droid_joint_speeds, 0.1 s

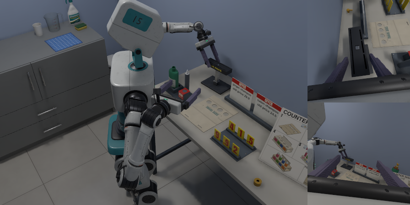R joints -18 59 85 136 -40 69 -11, 270 -250 480, 59 81 -7, 81 -59 4, 128. L joints 101 72 -103 74 -55 67 -60, 553 423 161, 35 -48 -80, -81 -59 0, 74. Torso joints 386. Base. Camera 115 -1384 1323, 1 78 -63, 100 -5 -4

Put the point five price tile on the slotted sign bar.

[0.00, -0.01, 0.01, 0.00, 0.00, 0.01, 0.00, 0.00, 0.04, 0.02, 0.06, -0.03, 0.06, 0.10, 0.00, 0.42, 0.000, 0.000, 0.000, 0.00]
